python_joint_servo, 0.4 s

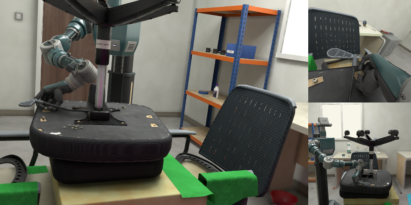R joints 63 -5 -85 63 22 -110 153, 607 67 817, 42 -2 -91, 12 -99 8, 4, tips 14 33 106, 23 60 108, 6 45 74, -9 41 65, -21 40 59. Torso joints 672. Camera 1526 888 1144, -91 -37 -21, -40 91 11
arm.servo_j([1.101, -0.086, -1.482, 1.103, 0.386, -1.927, 2.670])
arm.gripper.move(0.004)
arm.move_thumb(0.014, 0.033, 0.106)
arm.move_index(0.023, 0.060, 0.108)
arm.move_middle(0.006, 0.045, 0.074)
arm.move_ring(-0.009, 0.041, 0.065)
arm.move_little(-0.021, 0.040, 0.059)
torso.move(0.672)

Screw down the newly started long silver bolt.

arm.gripper.move(0.000)
arm.move_thumb(0.012, 0.041, 0.104)
arm.move_index(0.023, 0.051, 0.106)
arm.move_ring(-0.010, 0.041, 0.065)
